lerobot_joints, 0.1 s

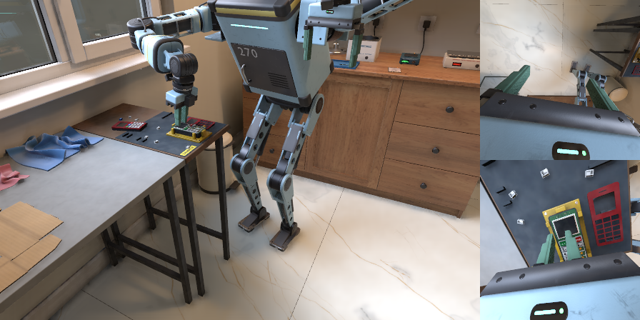R joints 114 21 -100 104 -101 91 -12, 456 -87 822, 4 -20 -98, -99 -12 -2, 21. L joints 32 117 13 117 122 -92 30, 365 416 1093, 0 0 -100, 0 -100 0, 110. Torso joints 387. Base. Camera 1106 766 1288, -64 -56 -52, -65 76 -3
{"right_j1.pos": 113.8, "right_j2.pos": 20.7, "right_j3.pos": -100.3, "right_j4.pos": 103.9, "right_j5.pos": -100.8, "right_j6.pos": 90.8, "right_j7.pos": -12.3, "right_grip.pos": 19, "left_j1.pos": 32.1, "left_j2.pos": 117.2, "left_j3.pos": 13.1, "left_j4.pos": 117.0, "left_j5.pos": 121.7, "left_j6.pos": -91.7, "left_j7.pos": 29.7, "left_grip.pos": 100, "t1.pos": 386.6, "forward.pos": 0.0, "left.pos": 0.0, "turn_left.pos": 0.0}

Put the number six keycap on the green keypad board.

{"right_j1.pos": 112.0, "right_j2.pos": 24.1, "right_j3.pos": -97.0, "right_j4.pos": 95.6, "right_j5.pos": -99.7, "right_j6.pos": 86.2, "right_j7.pos": -13.3, "right_grip.pos": 21, "left_j1.pos": 32.1, "left_j2.pos": 117.1, "left_j3.pos": 13.1, "left_j4.pos": 116.9, "left_j5.pos": 121.7, "left_j6.pos": -91.7, "left_j7.pos": 29.7, "left_grip.pos": 100, "t1.pos": 386.5, "forward.pos": -0.1, "left.pos": -0.1, "turn_left.pos": 0.0}
